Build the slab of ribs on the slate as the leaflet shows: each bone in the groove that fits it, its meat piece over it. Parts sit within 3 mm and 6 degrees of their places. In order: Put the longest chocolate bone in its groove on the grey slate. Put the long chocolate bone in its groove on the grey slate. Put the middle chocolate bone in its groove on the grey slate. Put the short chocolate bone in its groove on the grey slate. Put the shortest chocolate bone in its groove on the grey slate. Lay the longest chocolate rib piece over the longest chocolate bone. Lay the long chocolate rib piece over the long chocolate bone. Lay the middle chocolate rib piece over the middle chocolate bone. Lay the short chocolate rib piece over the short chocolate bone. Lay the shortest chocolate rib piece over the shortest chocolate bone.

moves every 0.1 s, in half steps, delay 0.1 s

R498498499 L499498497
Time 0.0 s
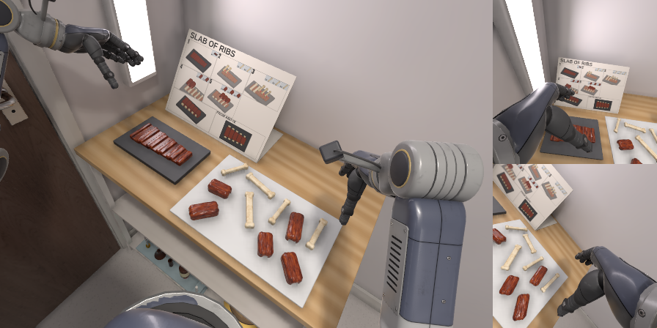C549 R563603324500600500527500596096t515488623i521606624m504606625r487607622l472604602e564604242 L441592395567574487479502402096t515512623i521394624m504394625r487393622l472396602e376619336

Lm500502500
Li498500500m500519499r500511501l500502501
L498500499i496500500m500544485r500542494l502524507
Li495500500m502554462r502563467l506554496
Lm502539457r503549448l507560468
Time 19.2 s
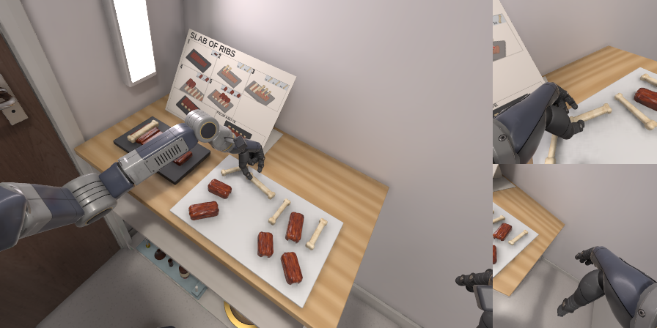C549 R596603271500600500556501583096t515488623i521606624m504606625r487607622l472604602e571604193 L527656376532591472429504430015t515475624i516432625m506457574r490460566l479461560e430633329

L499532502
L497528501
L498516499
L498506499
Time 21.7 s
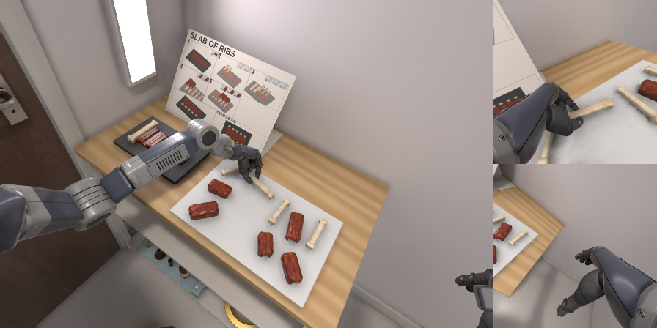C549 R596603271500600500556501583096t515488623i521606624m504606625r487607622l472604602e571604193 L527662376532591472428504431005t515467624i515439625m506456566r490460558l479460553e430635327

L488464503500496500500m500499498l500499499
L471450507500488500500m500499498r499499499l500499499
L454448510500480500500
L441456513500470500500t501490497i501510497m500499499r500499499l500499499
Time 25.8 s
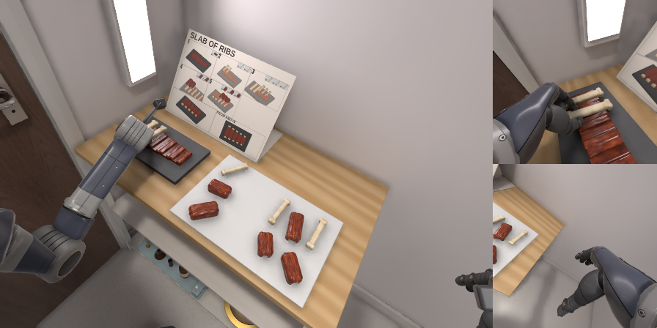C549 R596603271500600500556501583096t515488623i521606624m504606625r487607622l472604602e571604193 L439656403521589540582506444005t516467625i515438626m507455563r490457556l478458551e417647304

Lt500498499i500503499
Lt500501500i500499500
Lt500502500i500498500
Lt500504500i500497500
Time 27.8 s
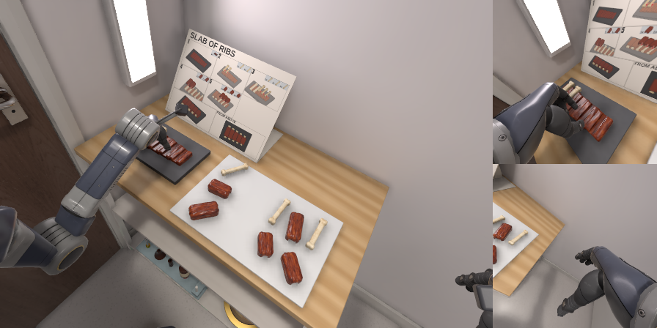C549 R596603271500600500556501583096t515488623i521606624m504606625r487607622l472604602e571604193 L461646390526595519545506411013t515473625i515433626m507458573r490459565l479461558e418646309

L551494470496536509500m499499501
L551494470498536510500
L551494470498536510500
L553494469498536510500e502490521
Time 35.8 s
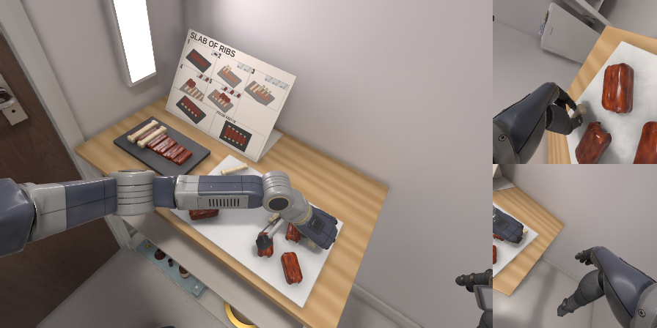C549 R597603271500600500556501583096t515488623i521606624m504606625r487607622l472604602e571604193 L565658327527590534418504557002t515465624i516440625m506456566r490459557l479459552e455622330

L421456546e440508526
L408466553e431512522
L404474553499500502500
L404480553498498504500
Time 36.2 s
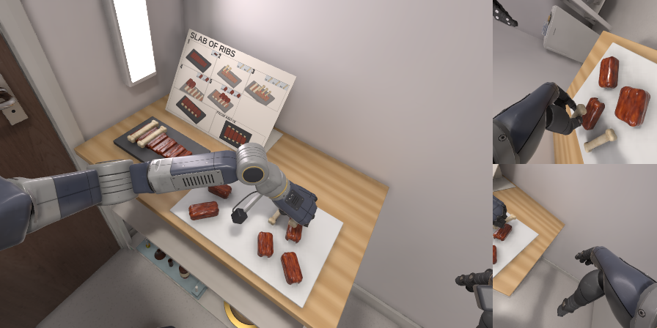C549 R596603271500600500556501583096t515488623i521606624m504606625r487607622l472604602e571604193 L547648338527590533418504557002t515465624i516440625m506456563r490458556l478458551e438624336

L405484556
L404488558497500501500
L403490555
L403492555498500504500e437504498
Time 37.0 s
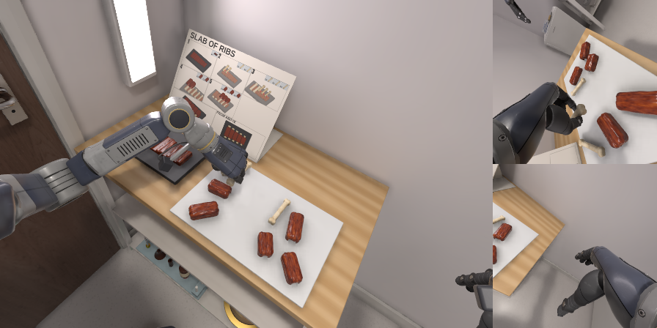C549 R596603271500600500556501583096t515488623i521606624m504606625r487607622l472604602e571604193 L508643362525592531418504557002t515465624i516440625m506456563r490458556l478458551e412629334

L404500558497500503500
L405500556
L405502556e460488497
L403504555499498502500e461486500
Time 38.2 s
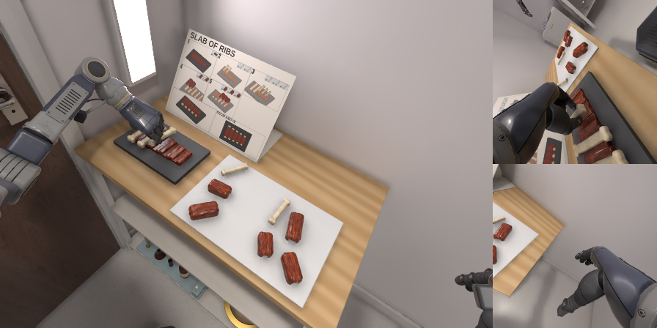C549 R596603271500600500556501583096t515488623i521606624m504606625r487607622l472604602e571604193 L449650397523593527417505556002t515465624i516440625m506456563r490458556l478458551e392622333

L498508499
hold
hold
hold
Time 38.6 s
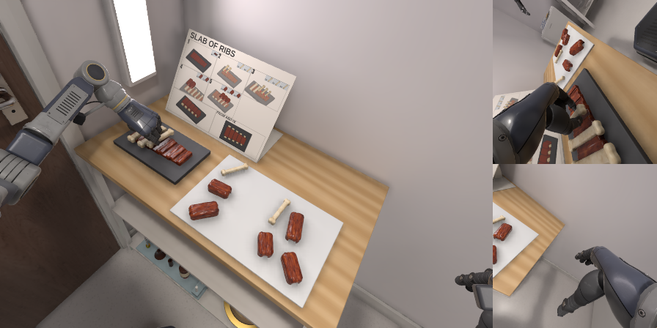C549 R596603271500600500556501583096t515488623i521606624m504606625r487607622l472604602e571604193 L448653398523593528417504556002t515465624i516440625m506456563r490458556l478458551e392622333

hold
L501498498
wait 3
L499502497
L501506498503500499500
L501510498503502497500
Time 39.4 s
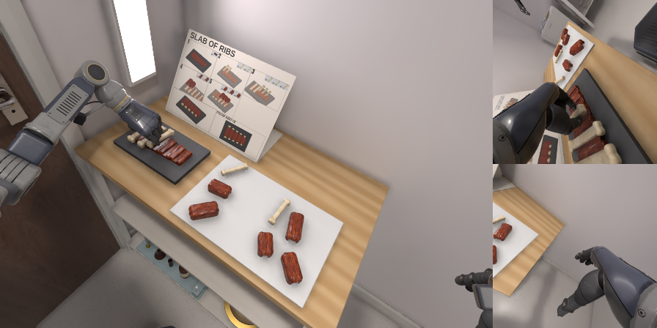C549 R596603271500600500556501583096t515488623i521606624m504606625r487607622l472604602e571604193 L448653398523593528417504556002t515465624i516440625m506456563r490458556l478458551e392622333

L500512496503502497500
L499510497
L498506499
L498504499e497496501
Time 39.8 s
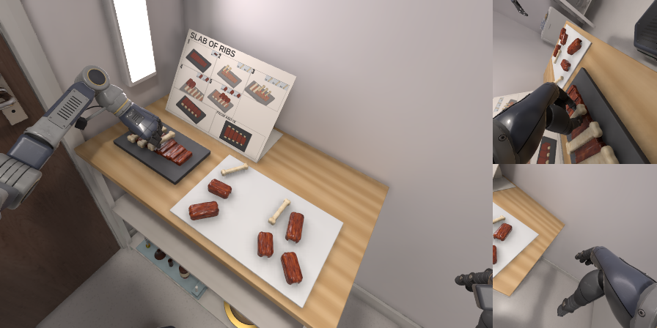C549 R596603271500600500556501583096t515488623i521606624m504606625r487607622l472604602e571604193 L448656398524592529418504557002t515465624i516440625m506456563r490458556l478458551e392624331

Le496496500
hold
hold
Lt503485495i503515495m500499500
Lt501495499i501505499
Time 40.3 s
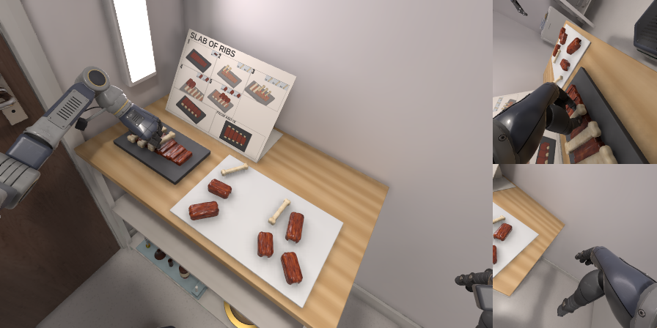C549 R596603271500600500556501583096t515488623i521606624m504606625r487607622l472604602e571604193 L448656398524592529418504557002t514465624i516440625m506456563r490458556l478458551e392624331

Lt500501500i500499500m500501500
Lt500502500i499498500m500501500
Lt500504500i499498499
Lt500504500i500497499
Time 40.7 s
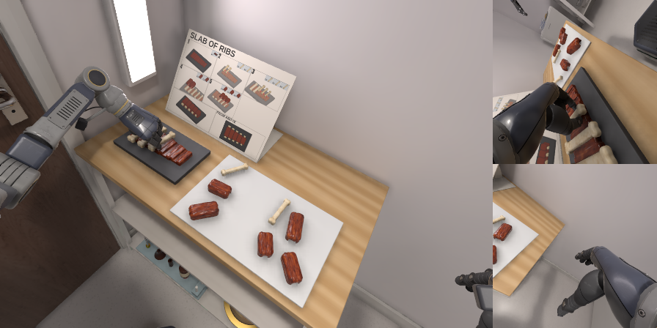C549 R596603271500600500556501583096t515488623i521606624m504606625r487607622l472604602e571604193 L448656398524592530418504557005t514466624i515437626m506456563r490458556l478458551e392624331

Lt500505500
Li500499500
L501498498t501503500
L501486498
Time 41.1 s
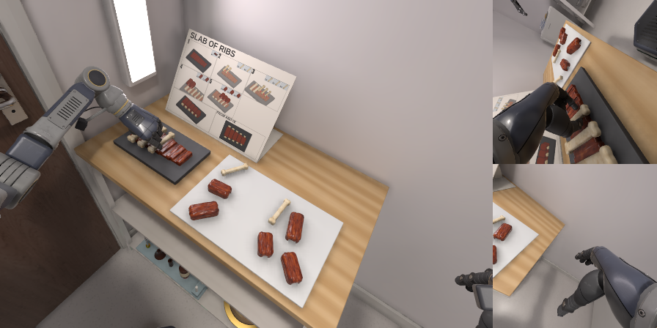C549 R596603271500600500556501583096t515488623i521606624m504606625r487607622l472604602e571604193 L448656398524592529418504557010t514471624i515435625m506456563r490458556l478458551e392624331

L503474497
L522462486503500497500m500499504r500502503l500501501
L544458469504500495500m500500504r500502506l501502505
L566464455507500494500m500501508r500500505l500501504
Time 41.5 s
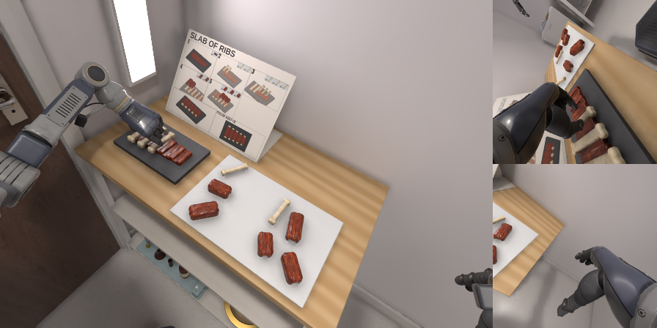C549 R596603271500600500556501583096t515488623i521606624m504606625r487607622l472604602e571604193 L452650396526592531418504557012t515472624i515435625m506456565r490459558l478459552e392624331

L582474449510500493500m500500505r500500503l501502504e514524482
L588482445512502492500m500500503r500500502l501502503e517526481
L589486443510502491500m500500502r500500502l501501503e523528482
L589490443510500491500m500500502r500500502e527526484
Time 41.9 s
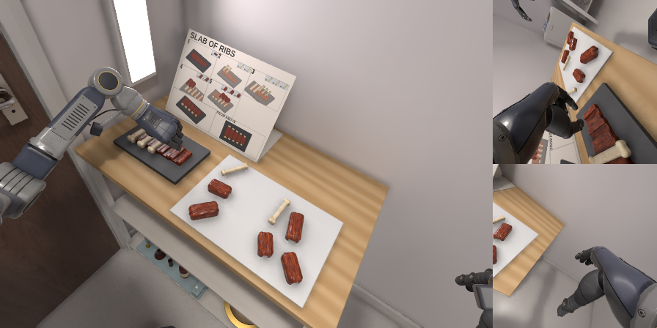C549 R596603271500600500556501583096t515488623i521606624m504606625r487607622l472604602e571604193 L468645387529588537418503557011t515472624i515435625m506457570r490460562l479461557e395629328

L588494445510500491500m500500502r500500502e528524486
L588496445510502491500m500500502r500500502l500500501e530522487
L588498445510502491500m500500502e532520488
L586500444510500491500e533516491
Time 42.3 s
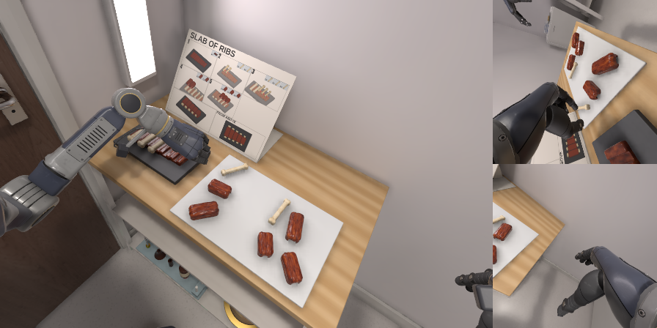C549 R596603271500600500556501583096t515488623i521606624m504606625r487607622l472604602e571604193 L488644375534584543418504558011t515472624i515435625m506457573r490460565l479461559e401634325

L587502442512500492500m500499501
L589504443512502492500
L588506445510502491500
L586510444510502491500
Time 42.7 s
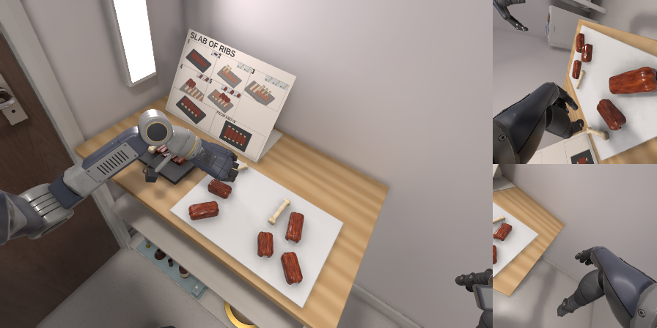C549 R596603271500600500556501583096t515488623i521606624m504606625r487607622l472604602e571604193 L511644361539577550419503559011t515472624i515435625m507456574r490459566l479462559e411638323

L586512444511500490500
L585518446513500490500
L583522447512502492500
L573530454510502491500
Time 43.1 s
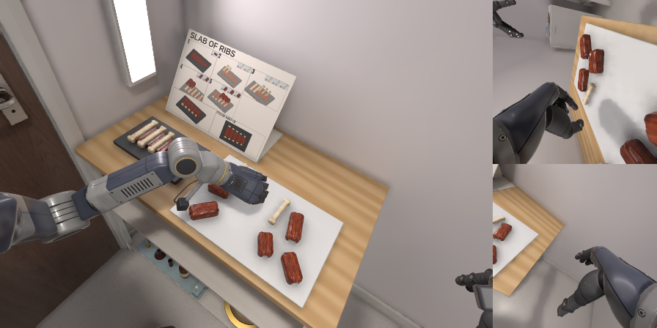C549 R596603271500600500556501583096t515488623i521606624m504606625r487607622l472604602e571604193 L530647349544570556420503559011t515472624i515435625m507456574r490459566l479462559e421640321

L558536463510500491500
L534536478507500494500
L510528491
L498516499
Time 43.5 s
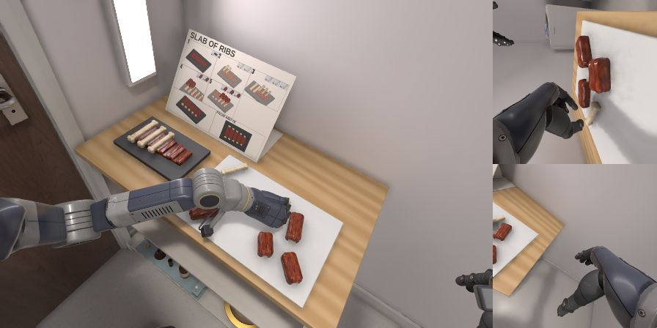C549 R597603271500600500556501583096t515488623i521606624m504606625r487607622l472604602e571604193 L542654342547565560420503560011t515472624i515435625m507456574r490459566l479462559e425642318

hold
L497500501
hold
hold
hold
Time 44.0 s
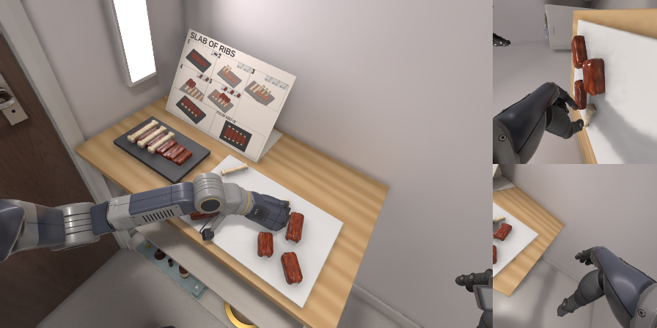C549 R596603271500600500556501583096t515488623i521606624m504606625r487607622l472604602e571604193 L542656342548564560420503560011t515472624i515435625m507456574r490459566l479462559e424642317

L497498501
L495498502
hold
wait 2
L498506499t501502500i500498500
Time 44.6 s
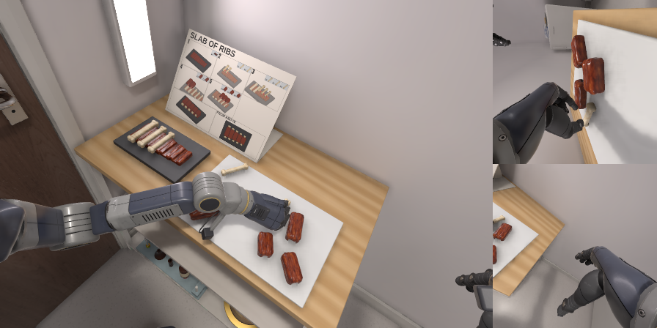C549 R596603271500600500556501583096t515488623i521606624m504606625r487607622l472604602e571604193 L541656343548564560420503560011t515472624i515435625m507456574r490459566l479462559e424642317

L498512499
L498522499t500501500i500498500
L497528501
L497524501
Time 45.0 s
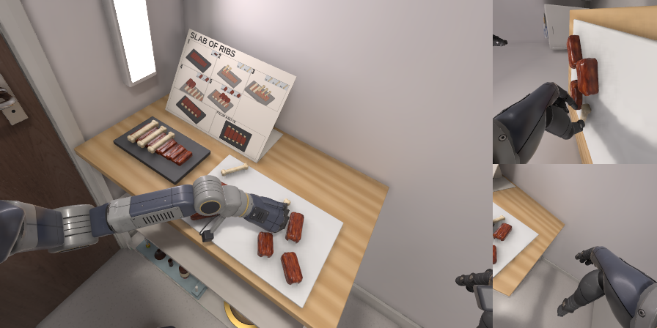C549 R596603271500600500556501583096t515488623i521606624m504606625r487607622l472604602e571604193 L542660343548565560420503560014t515474624i515433625m507456574r490459566l479462559e424642316

L498516499
L498508499
hold
hold
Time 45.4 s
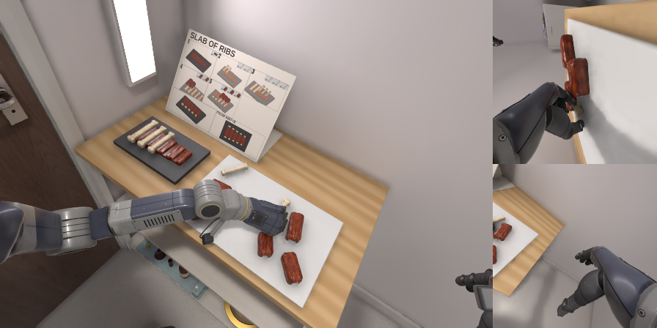C549 R596603271500600500556501583096t515488623i521606624m504606625r487607622l472604602e571604193 L542663343548564560420503560014t515474624i515433625m507456574r490459566l479462559e423643315

hold
Lt500495500i500504500
hold
Li500504500
Lt500496500i500504500
Li500504500
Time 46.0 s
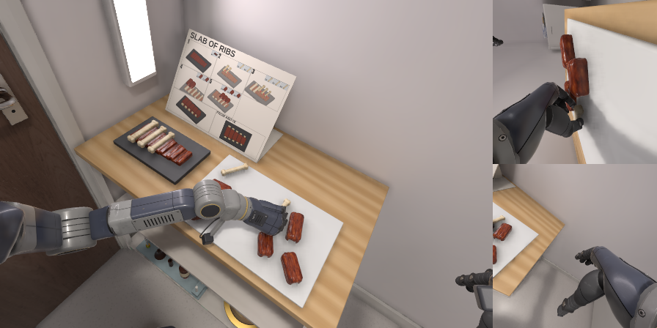C549 R596603271500600500556501583096t515488623i521606624m504606625r487607622l472604602e571604193 L542663343548564560420503560007t515469624i516437625m507456574r490459566l479462559e423643315

Lt500497500i500504500
Lt500496500i501505500
Lt500498499i500503499
Lt501491497i502510497m500500498r500500498l500499499
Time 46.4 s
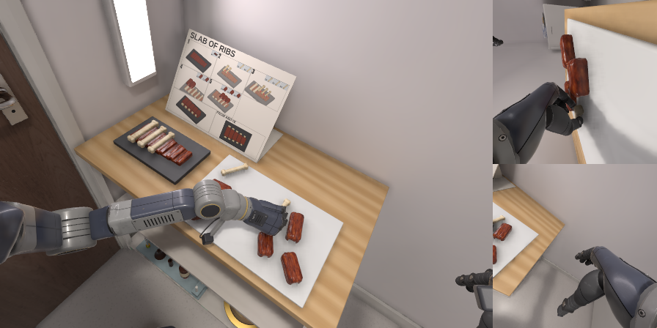C549 R596603271500600500556501583096t515488623i521606624m504606625r487607622l472604602e571604193 L542663343548564560420503560003t515466625i516440626m507456574r490459566l479462559e423643315

Lt502483494i503516493m500500497r500500497l501500497
Lt502481493i503518493m500500497r500500497l501499497
Lt502481493i503518493m500500497r500500497
Lt502481493m500500497r500500497l501499498
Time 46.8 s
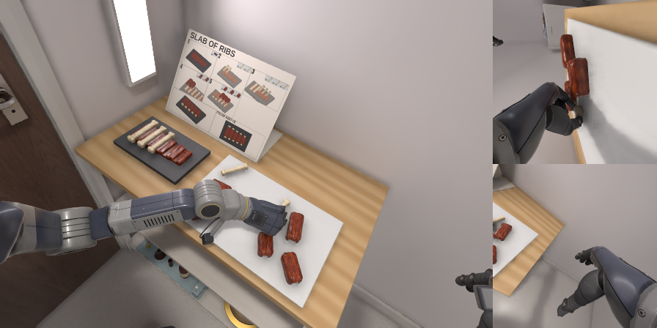C549 R596603271500600500556501583096t515488623i521606624m504606625r487607622l472604602e571604193 L542663343548564560420503560001t515465624i516442625m507456572r490459563l479461557e423643315

Lm500500497l500500498
Lm500500497r500500497l500500498
L496492498
L496480498i502519492m500500497r500499497l500499498
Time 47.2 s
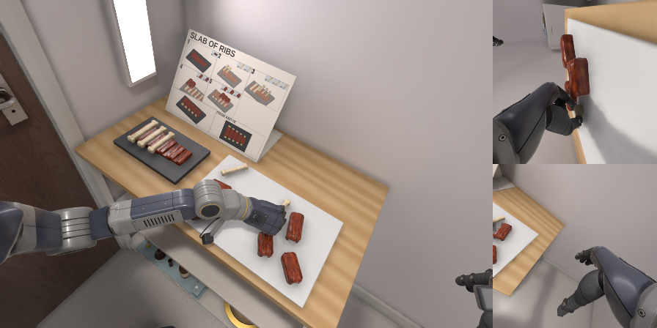C549 R596603271500600500556501583096t515488623i521606624m504606625r487607622l472604602e571604193 L541663343548564560420503560001t515465624i517442625m507456567r490459559l479460554e423643315

L486462507e494492517
L468444517m500500497r500499498l500499498
L447442531
L427450542497498501500
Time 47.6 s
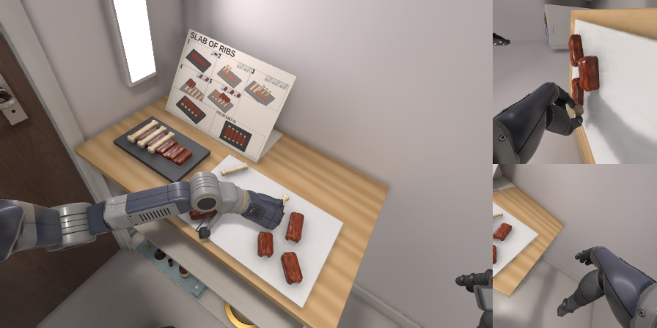C549 R597603271500600500556501583096t515488623i521606624m504606625r487607622l472604602e571604193 L538655345548564560420503560001t515465624i517442625m507456565r490459557l478459552e422642318

L413460549t503482493m500499499r500499499l500499500
L407470552497498501500
L406480554
L406484554497498503500
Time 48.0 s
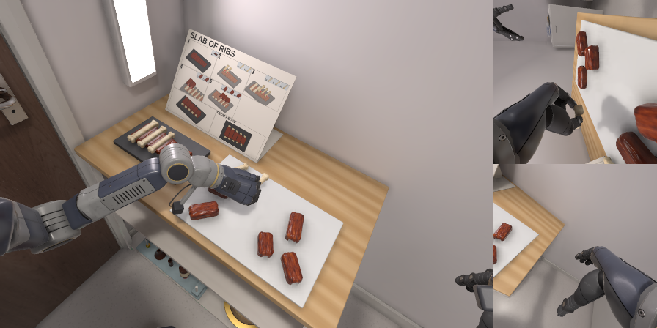C549 R596603271500600500556501583096t515488623i521606624m504606625r487607622l472604602e571604193 L518646356547566559419504559001t516464624i517442625m507455563r490458556l478458551e409642315

L404488553
L403492555
L405496556497498503500e460490495
L405498556e462486501
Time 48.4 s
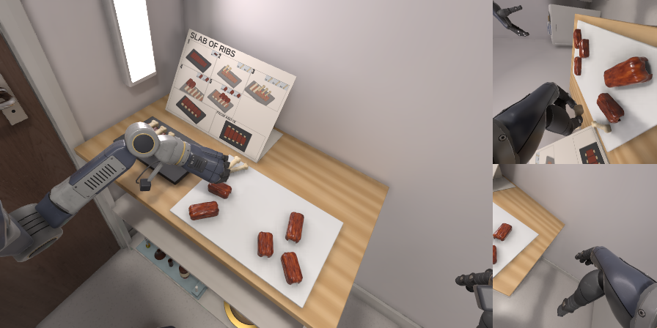C549 R596603271500600500556501583096t515488623i521606624m504606625r487607622l472604602e571604193 L497643368545567559419504558001t516464624i517442625m507455563r490457556l478458551e401641313

L403500555e465488500
L403504555497498501500
L406508554497498503500
L407514552497498503500
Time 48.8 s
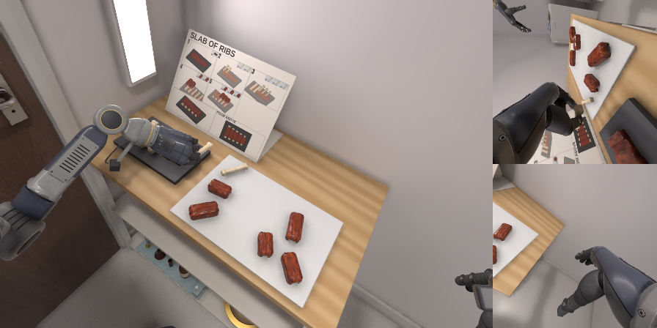C549 R596603271500600500556501583096t515488623i521606624m504606625r487607622l472604602e571604193 L476644381544569558418504557001t516464624i517442625m507455563r490457556l478458551e394639312

L413520549t504482494
L421528544499498502500
L444532532498498504500e485490504
L471530516e491496500
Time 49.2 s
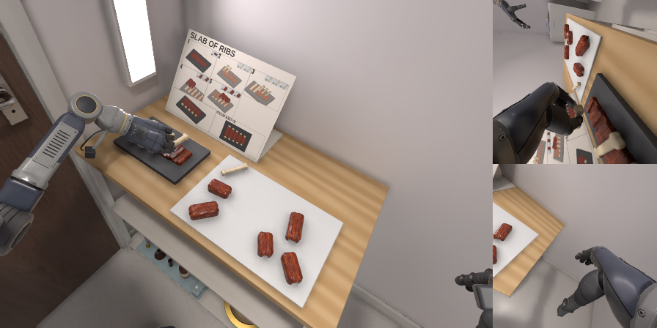C549 R596603271500600500556501583096t515488623i521606624m504606625r487607622l472604602e571604193 L460648390543570558417504556001t517465624i517442625m507455563r490457556l478458551e391637313

L489522504e499502497
Le502502496
hold
hold
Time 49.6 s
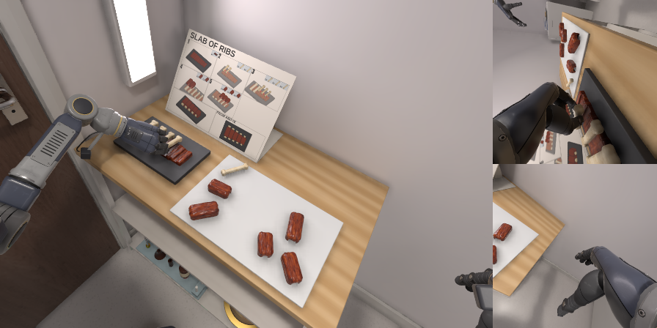C549 R596603271500600500556501583096t515488623i521606624m504606625r487607622l472604602e571604193 L456653393542571557417504556001t517465624i517442625m507455563r490457556l478458551e390637313

hold
hold
hold
L501500498
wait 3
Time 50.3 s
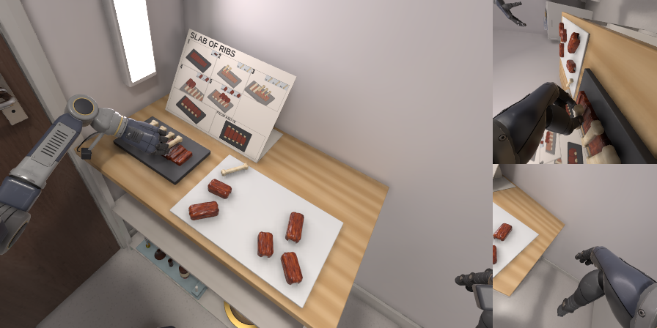C549 R596603271500600500556501583096t515488623i521606624m504606625r487607622l472604602e571604193 L457653393542571557417503556001t517465624i517442625m507455563r490457556l478458551e390637313

L501502498501500498500
L503504499
L502508501
L502514501503500499500
L502512501
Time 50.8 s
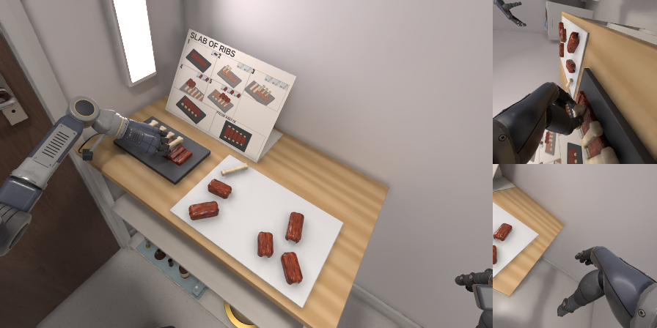C549 R596603271500600500556501583096t515488623i521606624m504606625r487607622l472604602e571604193 L457655393542570558417504556001t517465624i517442625m507455563r490457556l478458551e391638312

L500508500
L499502497
hold
hold
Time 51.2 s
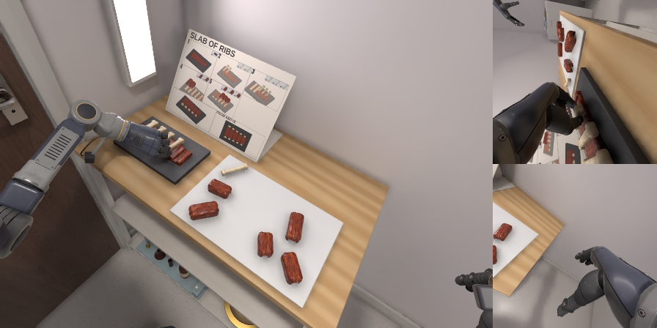C549 R596603271500600500556501583096t515488623i521606624m504606625r487607622l472604602e571604193 L458657393542569558417503556001t517465624i517442625m507455563r490457556l478458551e391638311

Lt502486495i501514494
Lt501495499i500505499
Lt500501500i500499500
Lt500502500i501498500
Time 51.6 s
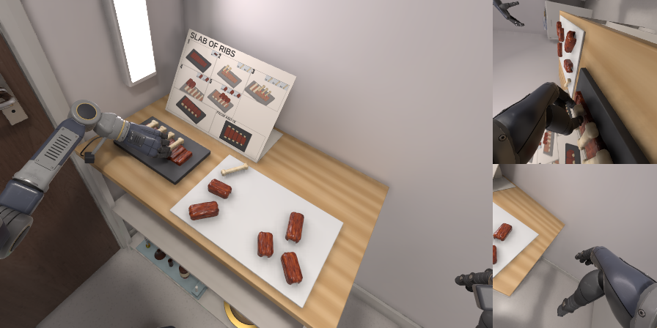C549 R596603271500600500556501583096t515488623i521606624m504606625r487607622l472604602e571604193 L458657393542569558417503556003t516465624i517440626m507455563r490457556l478458551e391638311

Lt500504500i500498500
Li500498500
Lt501503500
Lt501502500
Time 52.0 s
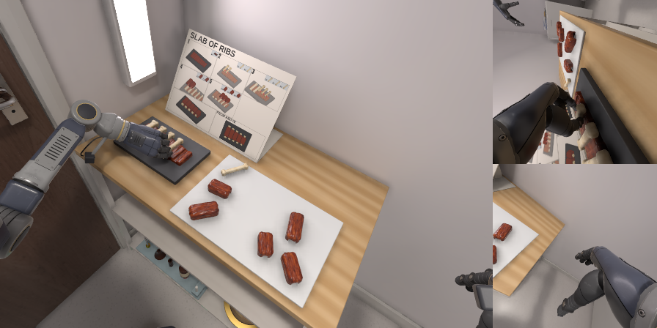C549 R596603271500600500556501583096t515488623i521606624m504606625r487607622l472604602e571604193 L458657393542569558417503556007t516468624i517438626m507455563r490457556l478458551e391638311

L498498499t501502500
L498486499
L503472499
L522454495500508500500i499499500m500501504r500500503l501502502
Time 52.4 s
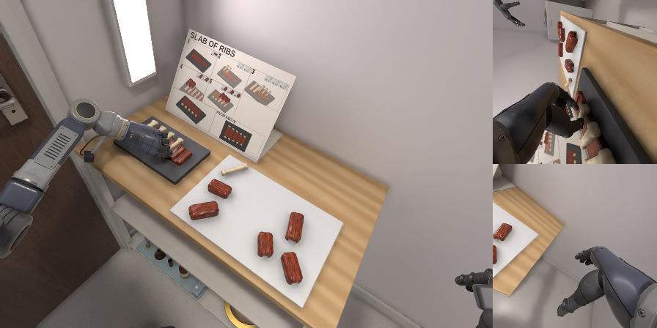C549 R596603271500600500556501583096t515488623i521606624m504606625r487607622l472604602e571604193 L458654393542570558417503556009t517470624i517437626m507455563r490457556l478458551e391638312

L547444488499516502500t499500500m500501506r500501504l500501503
L575452483499522502500i499499500m500500506r500503504l501502505e508468556
L594468481497528501500m500502504r500501505l500501504e521466562
L601484479497532501500i499500500m500501504r500501505l500500502e537468565
